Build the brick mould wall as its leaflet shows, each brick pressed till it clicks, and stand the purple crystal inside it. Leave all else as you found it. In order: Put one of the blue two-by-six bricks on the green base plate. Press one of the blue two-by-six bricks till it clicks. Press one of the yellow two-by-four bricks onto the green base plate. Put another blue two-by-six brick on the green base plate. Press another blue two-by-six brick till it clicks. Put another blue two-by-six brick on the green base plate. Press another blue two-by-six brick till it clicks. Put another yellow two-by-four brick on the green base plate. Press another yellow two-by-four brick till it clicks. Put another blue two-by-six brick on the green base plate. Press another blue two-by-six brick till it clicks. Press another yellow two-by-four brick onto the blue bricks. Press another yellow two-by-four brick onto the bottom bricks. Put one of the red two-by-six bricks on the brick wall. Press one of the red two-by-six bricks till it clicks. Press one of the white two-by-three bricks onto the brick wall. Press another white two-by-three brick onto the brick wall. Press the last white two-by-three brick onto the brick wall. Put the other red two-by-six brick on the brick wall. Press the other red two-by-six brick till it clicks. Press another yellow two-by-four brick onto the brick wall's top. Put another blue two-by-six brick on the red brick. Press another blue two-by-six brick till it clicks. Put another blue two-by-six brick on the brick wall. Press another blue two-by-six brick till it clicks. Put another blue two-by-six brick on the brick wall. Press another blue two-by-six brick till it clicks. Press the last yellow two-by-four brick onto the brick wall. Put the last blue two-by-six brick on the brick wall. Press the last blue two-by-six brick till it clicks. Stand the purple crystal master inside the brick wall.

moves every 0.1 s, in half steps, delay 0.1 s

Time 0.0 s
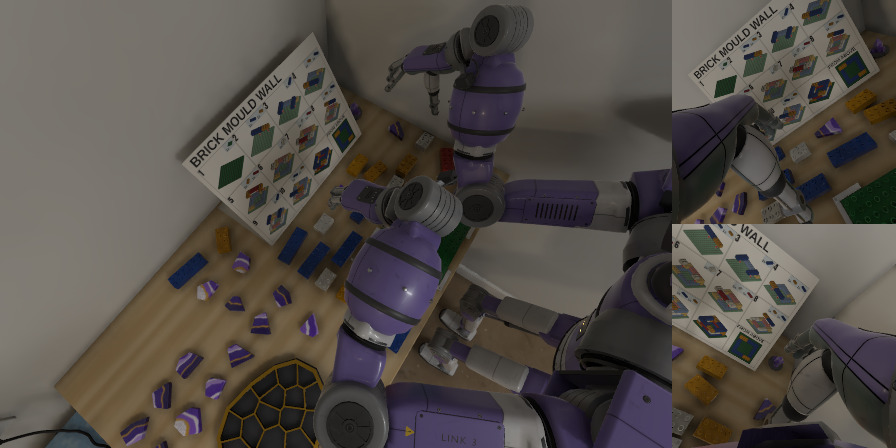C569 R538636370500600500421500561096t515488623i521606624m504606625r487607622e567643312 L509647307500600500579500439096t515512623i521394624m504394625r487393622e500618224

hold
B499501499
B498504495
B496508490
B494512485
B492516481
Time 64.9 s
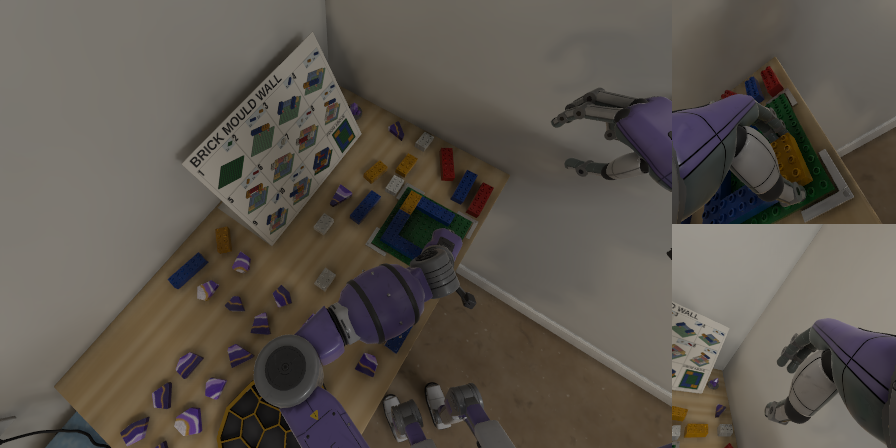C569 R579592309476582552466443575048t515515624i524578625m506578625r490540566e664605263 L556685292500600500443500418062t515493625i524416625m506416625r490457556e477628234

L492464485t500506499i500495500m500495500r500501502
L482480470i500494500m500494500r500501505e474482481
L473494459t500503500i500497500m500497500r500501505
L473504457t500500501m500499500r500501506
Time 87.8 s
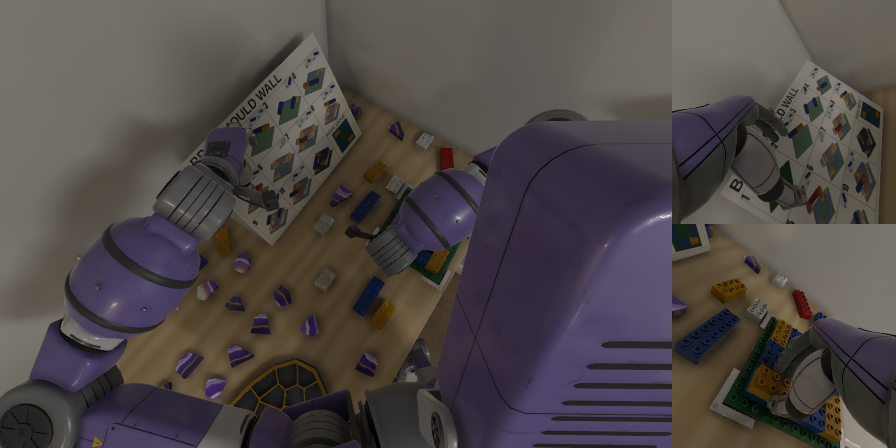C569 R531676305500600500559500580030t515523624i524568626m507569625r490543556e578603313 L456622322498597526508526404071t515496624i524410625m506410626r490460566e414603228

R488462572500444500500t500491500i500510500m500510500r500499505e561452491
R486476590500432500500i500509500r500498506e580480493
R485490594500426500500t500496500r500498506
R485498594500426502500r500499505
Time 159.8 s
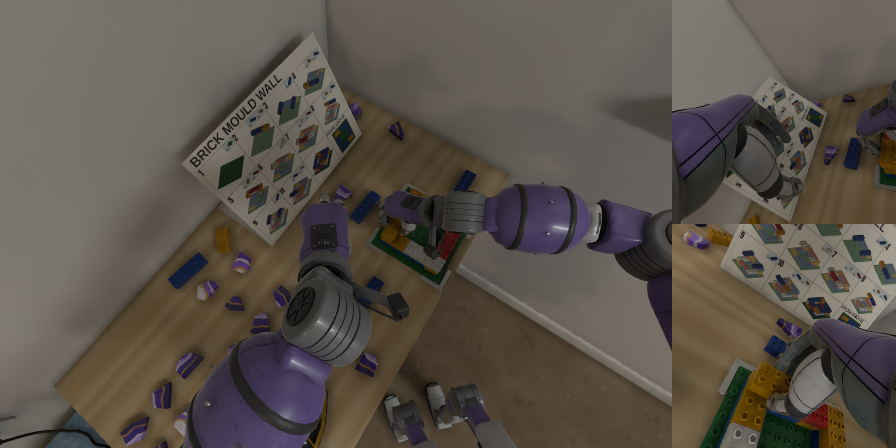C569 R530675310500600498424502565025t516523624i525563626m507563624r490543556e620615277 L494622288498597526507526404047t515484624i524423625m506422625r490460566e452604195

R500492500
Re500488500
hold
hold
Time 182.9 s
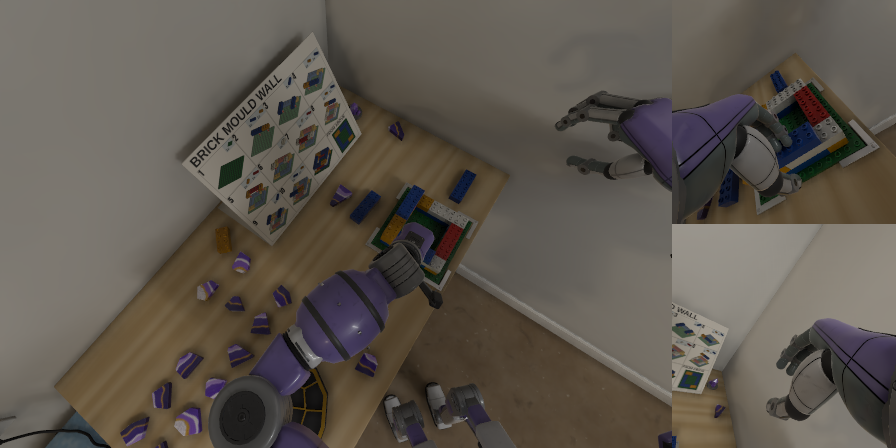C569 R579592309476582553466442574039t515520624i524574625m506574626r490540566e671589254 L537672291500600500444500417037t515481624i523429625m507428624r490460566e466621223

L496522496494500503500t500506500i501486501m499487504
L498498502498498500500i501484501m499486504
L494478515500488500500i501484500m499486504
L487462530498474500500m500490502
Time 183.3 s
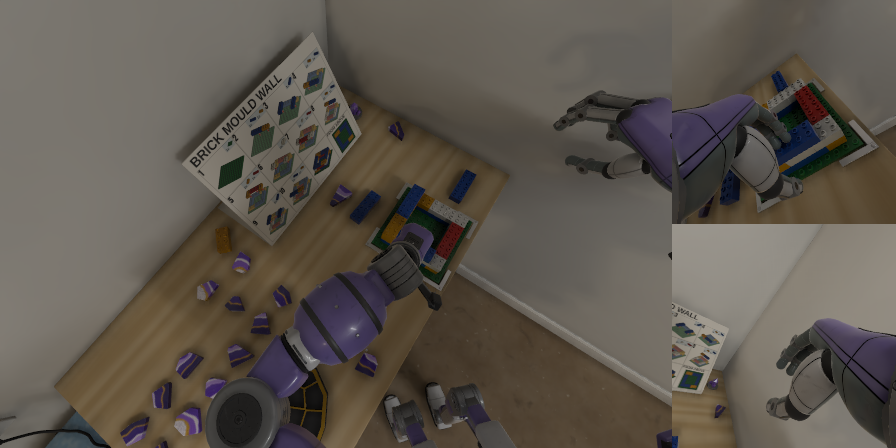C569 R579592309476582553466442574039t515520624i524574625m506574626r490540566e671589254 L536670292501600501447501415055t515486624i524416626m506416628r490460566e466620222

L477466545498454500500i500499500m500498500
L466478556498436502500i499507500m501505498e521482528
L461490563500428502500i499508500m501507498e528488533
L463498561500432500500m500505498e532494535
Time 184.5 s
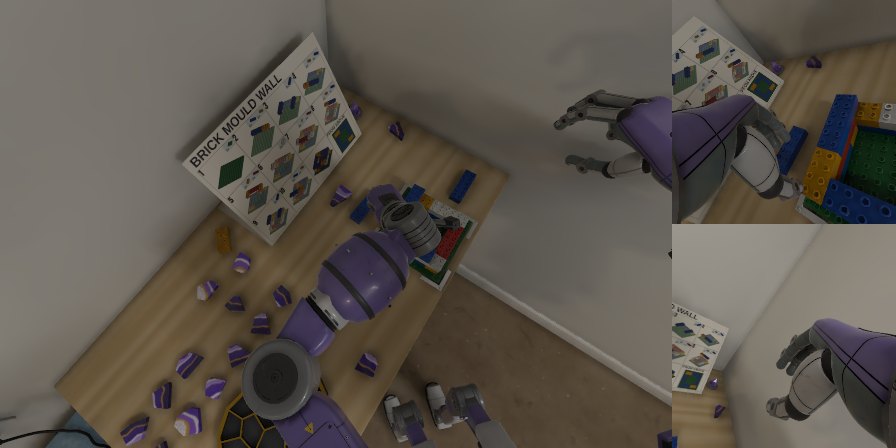C569 R579592310476582553466442574039t515520624i524574625m506574626r490540566e671589254 L521667316500600500538500407048t515484624i524421625m506421625r490460566e480618237

L463536561500430500500e572510548
L464546556500436502500
L475548541502454502500
L488546521502476502500
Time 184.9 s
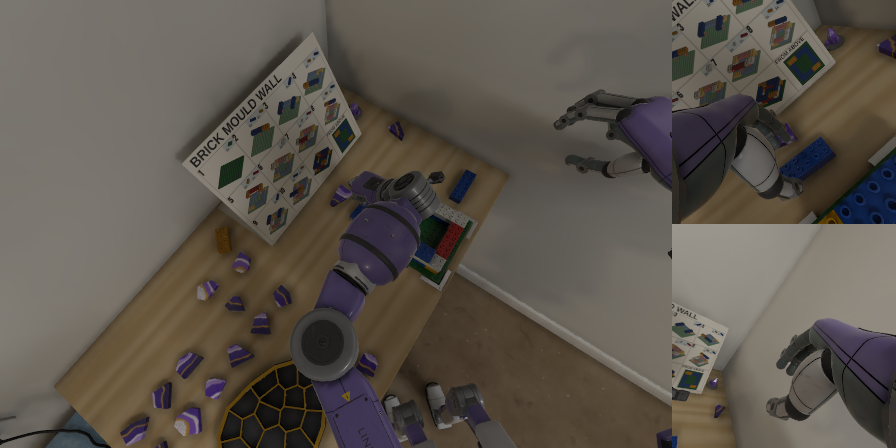C569 R579592310476582553466442574039t515520624i524574625m506574626r490540566e671589254 L515674327501600499571499430049t515485624i524421625m506421625r490460566e491621244

L495532507502490502500
hold
L500502500
L500502500500500500500
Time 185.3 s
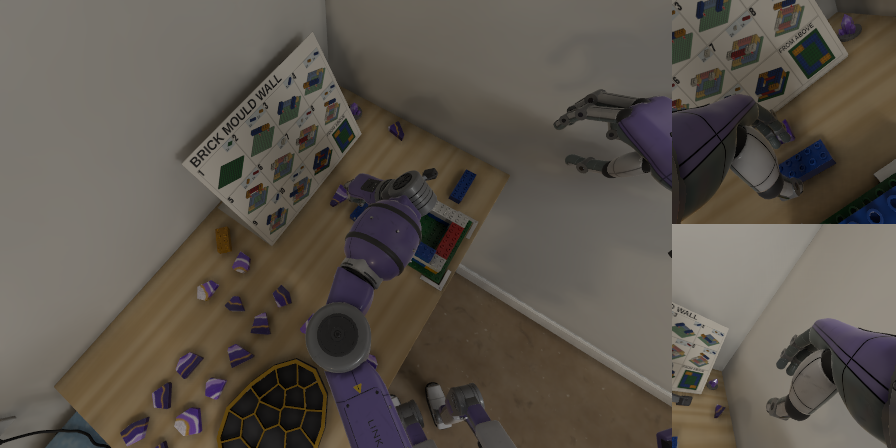C569 R579592309476582553466442574039t515520624i524574625m506574626r490540566e671589254 L514679329500600500576500435049t515485624i524421625m506421625r490460566e496624246

L500504500t500498500i500503500m500503500
L500516500t500495500i500505500m500505500
L500530500i500505500
L500534500t500496500i500505500m500505500
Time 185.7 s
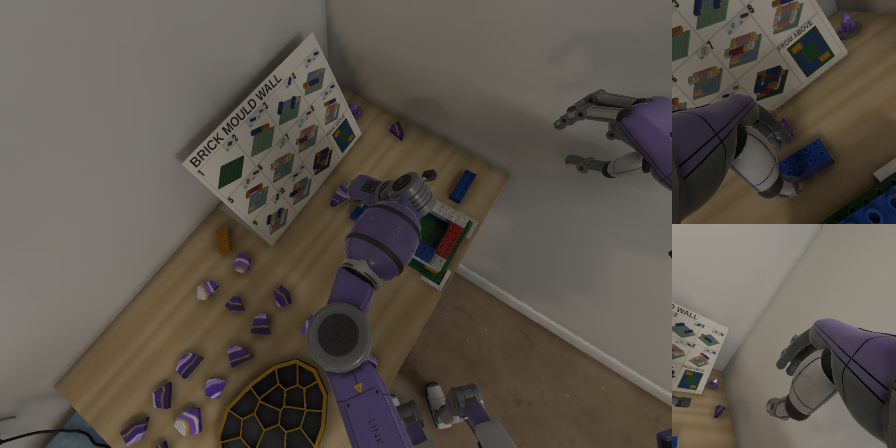C569 R579592309476582553466442574039t515520624i524574625m506574626r490540566e671589254 L514682329500600500576500435043t515482624i524425626m506425625r490460566e496625246

L500526500t500496500i500505500m500505500
L500516500t500496500i500505500m500505500
L500508500t500496500i500505500m500505500
Lt500496500i500505500m500505500
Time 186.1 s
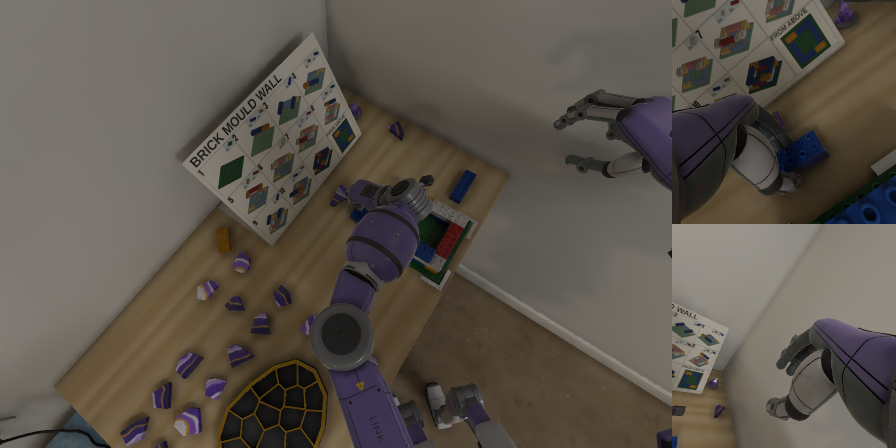C569 R579592310476582553466442574039t515520624i524574625m506574626r490540566e671589254 L514687329500600500576500435032t515478624i524431626m506431625r490460566e497628246

Lt500495500i500506500m500505500
Lt500493499i500503499m500503499
Lt501479494i499509497m500508496r500500498
Lt503466487i498515494m500514493r500500497
Lt504464486i497517494m500516493r500500497
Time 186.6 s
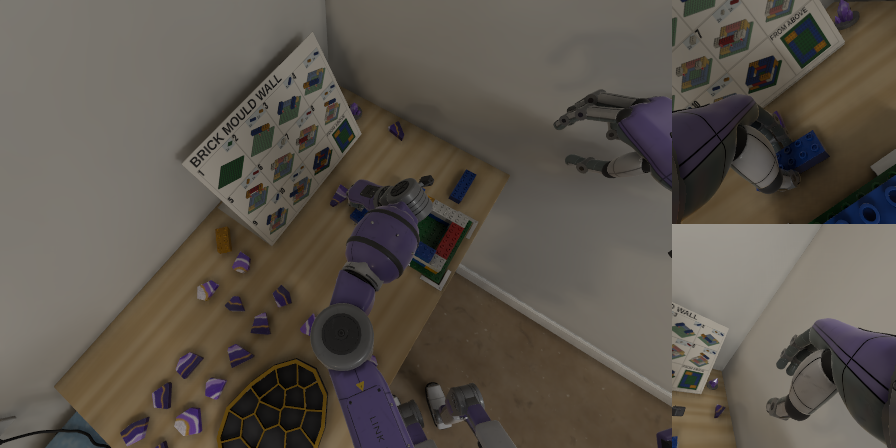C569 R579592310476582553466442574039t515520624i524574625m506574626r490540566e671589254 L514687329500600500576500435026t515475624i524434625m506433625r490460565e498628246

L500494500t504464486i497519494m499518493r500500497
L500470500r500500497
L504440500500502500500
L522416497500520500500t504464485r500499497e480452500
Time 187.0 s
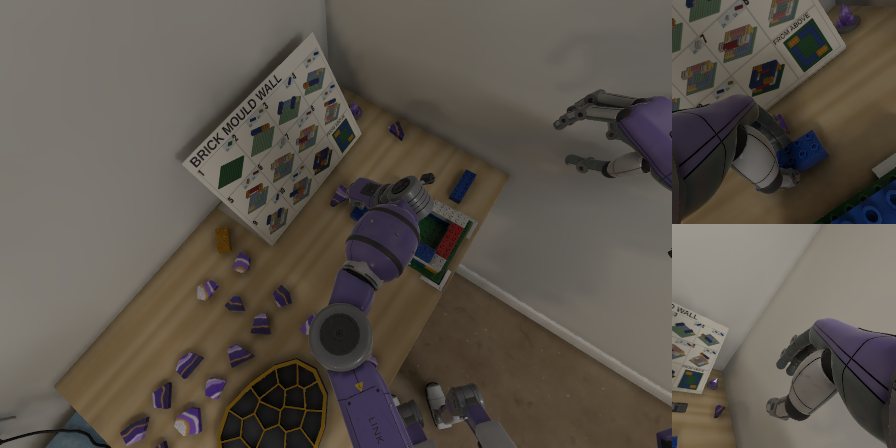C569 R579592310476582553466442574039t515520624i524574625m506574626r490540566e671589254 L514682329500600501576500435025t515474624i523434625m506434625r490460561e497627246

L544404495500540500500
L561418491498556500500
L573442490498568498500i498519493r500499498
L577462491500572498500
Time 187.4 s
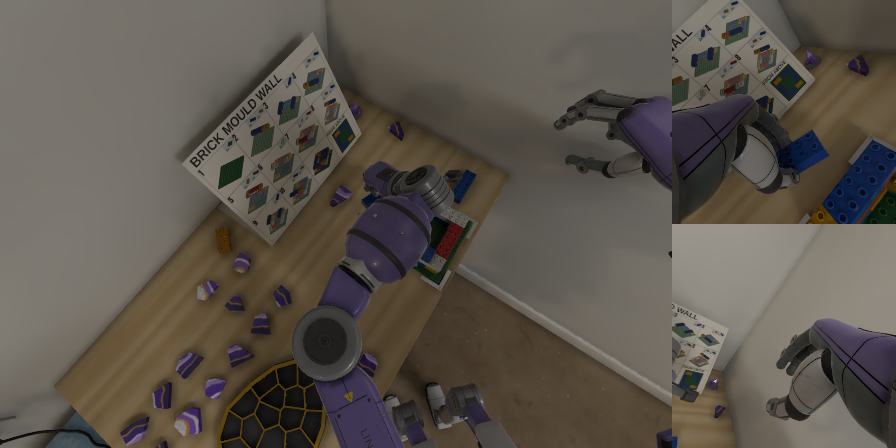C569 R579592309476582553466442574039t515520624i524574625m506574626r490540566e671589254 L524665327500600500553500415025t515474624i523434626m506434625r490459558e492618245

L579474491500574498500e492490497
L579486489500572498500r500499499e498492500
L577494489500572498500
L579502489500574498500
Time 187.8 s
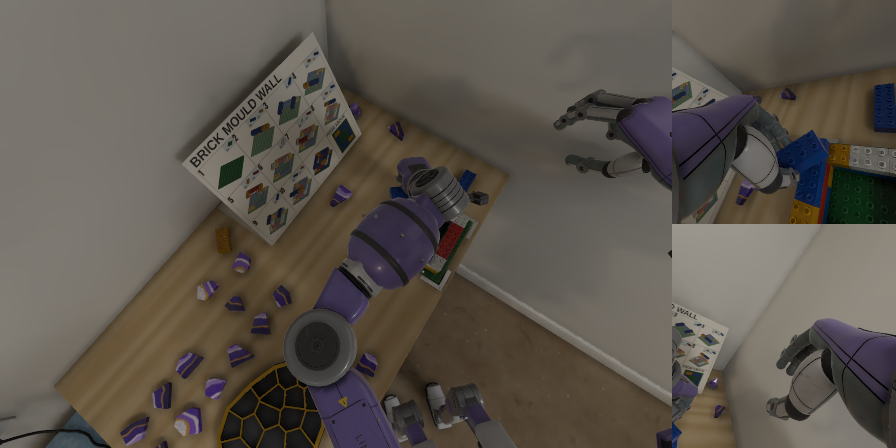C569 R579592310476582553466442574039t515520624i524574625m506574626r490540566e671589254 L541660325500600500501500400025t515474624i524434625m506434625r490457556e490615244

L577512491500572498500
L574532491500566498500
L558552493500554500500
L534558496500532500500
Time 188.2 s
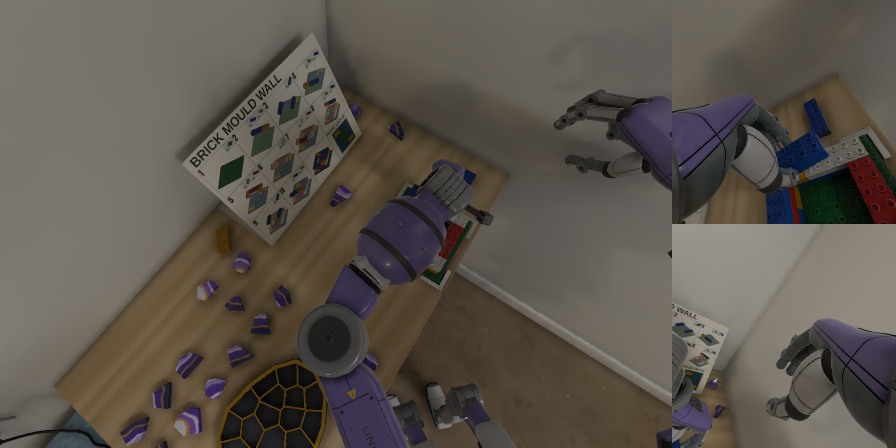C569 R579592310476582553466442574039t515520624i524574625m506574626r490540566e671589254 L557664323500600499453499412025t515474624i524434625m506434625r490457556e494619246

L512552499
L500532498
hold
L500500500
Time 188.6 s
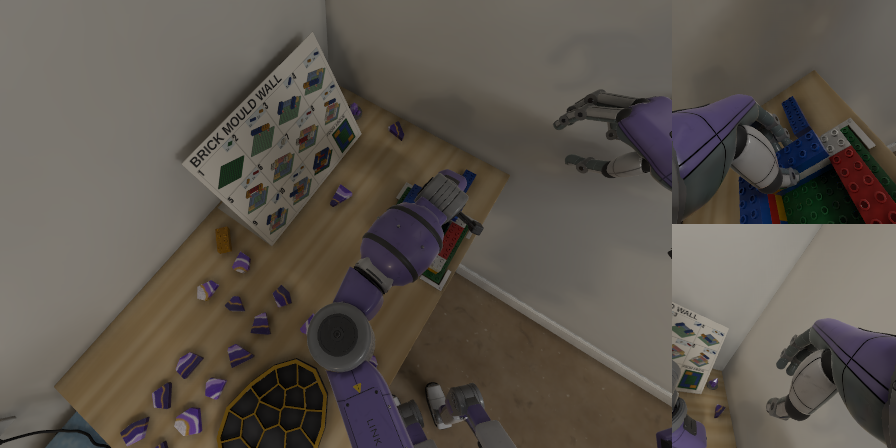C569 R579592310476582553466442574039t515520624i524574625m506574626r490540566e671589254 L559673322500600499445500417025t515474624i524434625m506434625r490457556e497625246

hold
hold
hold
L499502506500502500500e502494502
L497504510502504500500
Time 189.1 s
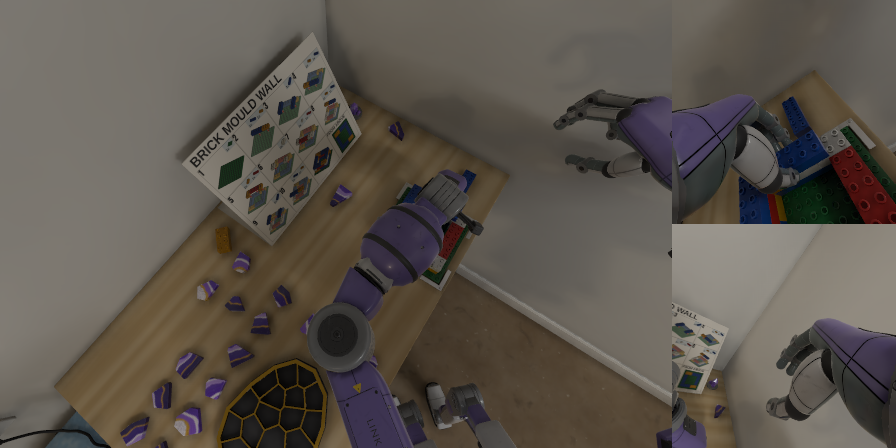C569 R579592310476582553466442574039t515520624i524574625m506574626r490540566e671589254 L559673323500600499445500417025t515474624i524434625m506434625r490457556e497625246

L499506506
L500506502
L500504500
L500506500
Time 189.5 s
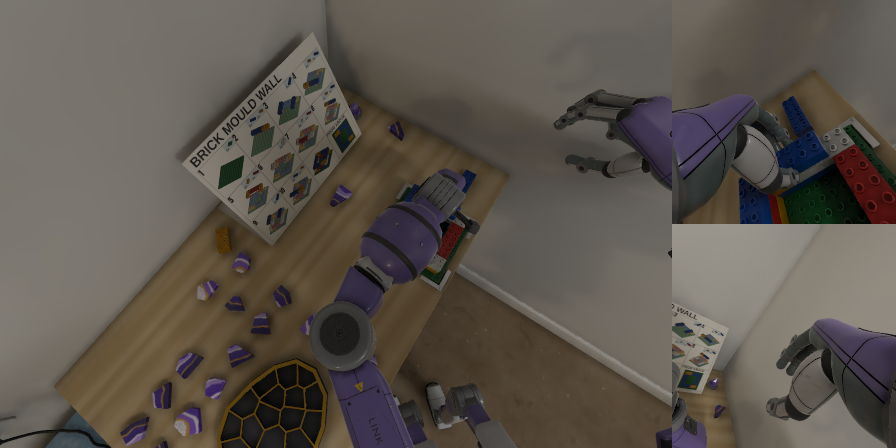C569 R579592310476582553466442574039t515520624i524574625m506574626r490540566e671589254 L559674324500600500443500418025t515474624i524434625m506434625r490457556e498625246

L498512498
L496516498498500500500
L498512498
L498506500
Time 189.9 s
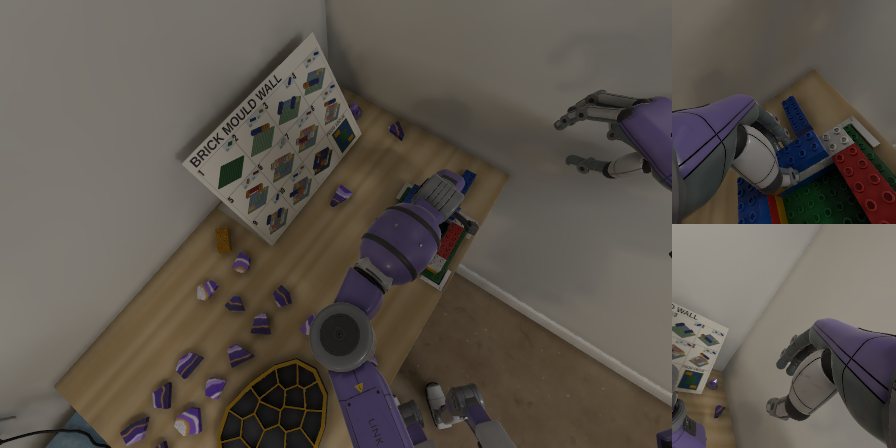C569 R579592309476582553466442574039t515520624i524574625m506574626r490540566e671589254 L559675324501600500443501418025t515474624i524434625m506434625r490457556e498626246

L500504500500500500500
hold
hold
hold
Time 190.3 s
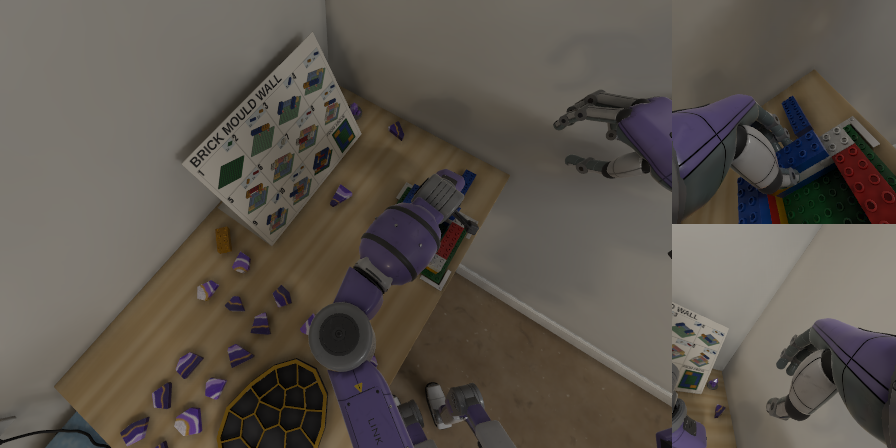C569 R579592310476582553466442574039t515520624i524574625m506574626r490540566e671589254 L559675324501600500443501418026t516475624i524434625m506434625r490457556e498626246

L498502500t503473490i498515495m500514494
L498500500t501490498i499505499m500505499
Lt500501500i500499500m500499500
L500498500t500501500i500499500
L500482500t500501500i500498500m500498500
L500466498t500502500i500498500m500498500
L495466491t500505500i500495500m500495500r500501501
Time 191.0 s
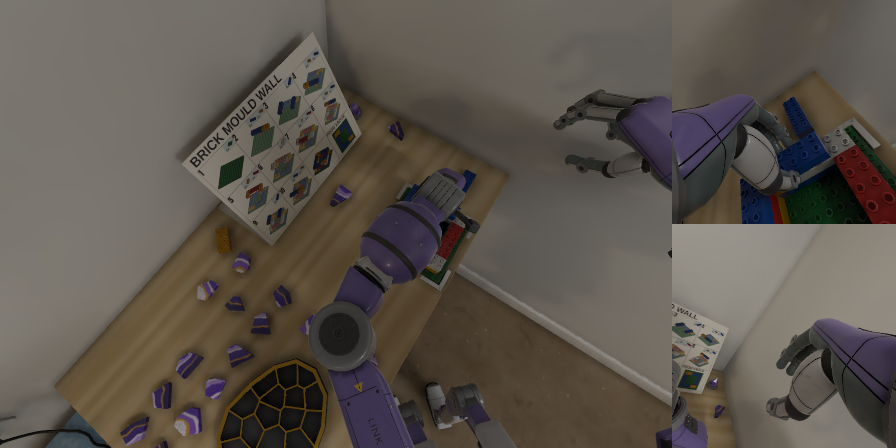C569 R579592310476582553466442574039t515520624i524574625m506574626r490540566e671589254 L559672324501600500443501418031t515477625i524431626m506431626r490457556e498625246

L488482481r500501505
L483494476t500503500r500501505
L483502472500500502500r500501505
L488510481t500499500r500501505
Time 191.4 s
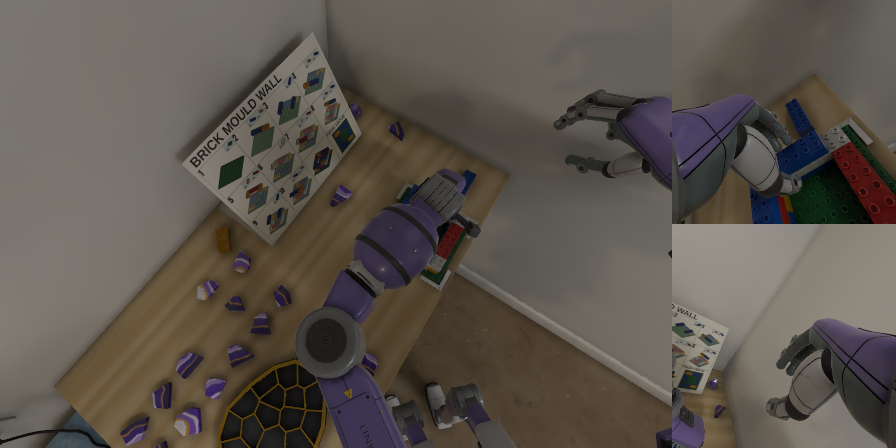C569 R579592310476582553466442574039t515520624i524574625m506574626r490540566e671589254 L556669319500600501443501418040t515481625i524427626m506427626r490458561e492623244

L495514493498500500500r500501504
L498524498496500502500r500501503
L498532498494500505500e508504503
L493544495493500505500e508508503
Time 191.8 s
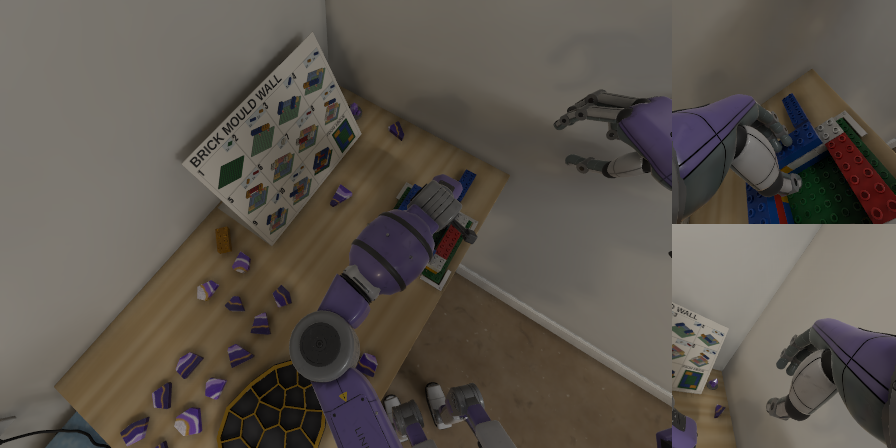C569 R579592309476582553466442574039t515520624i524574625m506574626r490540566e671589254 L555671318500600500443500418038t515480625i524428625m506428625r490460566e491624243

L491554495491500505500i500497500m500498501
L491554493489500505500
Li500496501m500497503
hold
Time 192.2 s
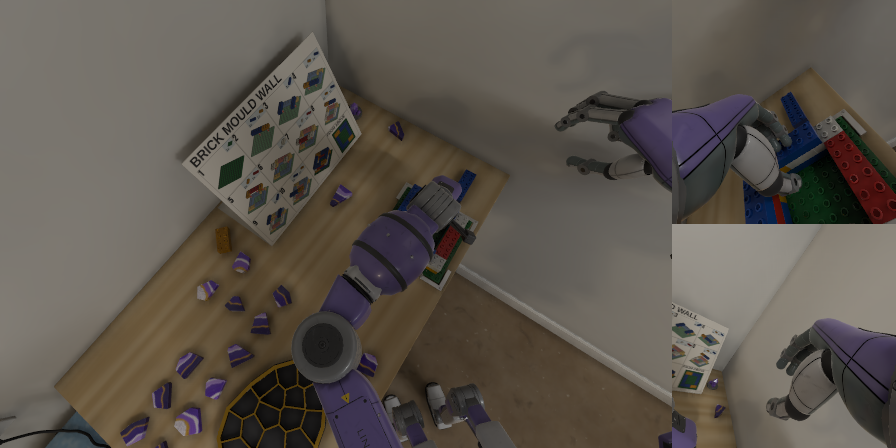C569 R579592309476582553466442574039t515520624i524574625m506574626r490540566e671589254 L555672318500600500443500418037t515480625i523428624m506428623r490460566e492624243

Li500495502m501496504
hold
Li501494502m501496504
L493544495t500503500i501491501m501492504
L496524498494500505500t500508500i500484501m501485504
L498500498500500500500t500514500i500476500m500477503
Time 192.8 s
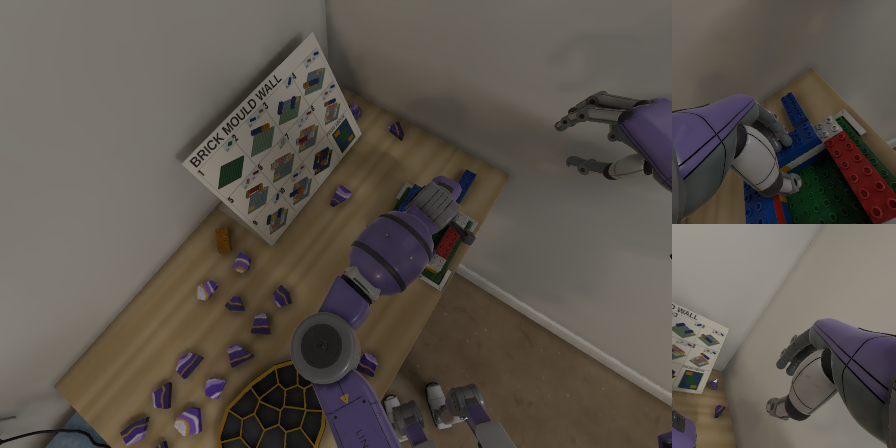C569 R579592309476582553466442574039t515520624i524574625m506574626r490540566e671589254 L555672318500600500443500418038t515481625i524428625m506427624r490460566e491624243

L487478495500496500500t500517500i500468498m500469502
L471462491498492502500t500513500i500467496m500467499
L437464475498486504500i500489498m500488498
L402470457501480506500i500507502m500506499e424476448
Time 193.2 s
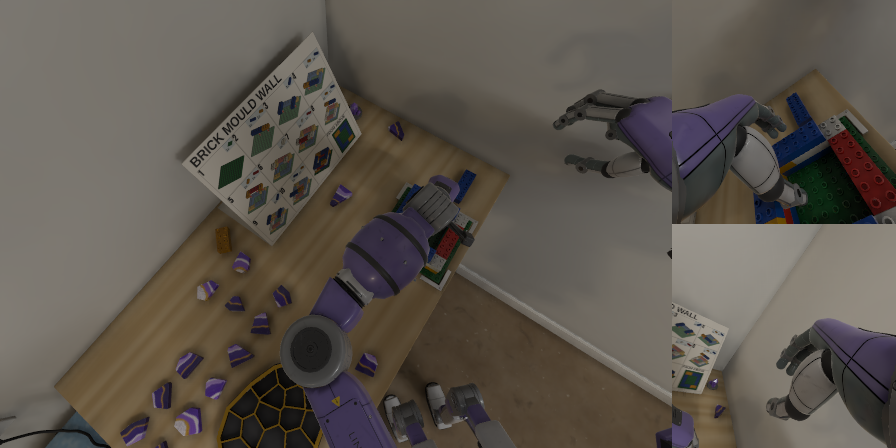C569 R579592310476582553466442574039t515520624i524574625m506574626r490540566e671589254 L552668317500600501445501416087t515498625i524396624m507397626r490460566e487622241

L381480449503476506500t500501500i500512503m500512500e414478433
L377490450503474506500e419486427
L380498453501474506500e429494424
L376498456501476506500e439490425
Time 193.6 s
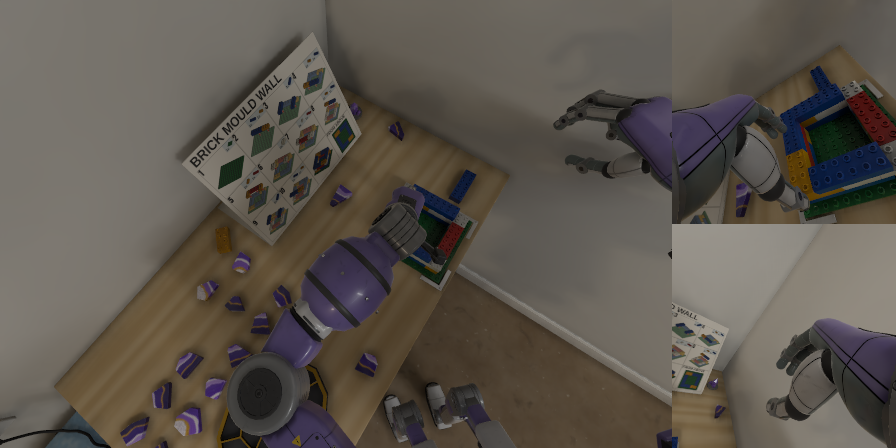C569 R579592309476582553466442574039t515520624i524574625m506574626r490540566e671589254 L529663307496600503460501408082t515501625i524404626m507404625r490460566e470619228

L372502458499476506500
L375504462499474506500
L373506466501474508500
L374508470501476508500
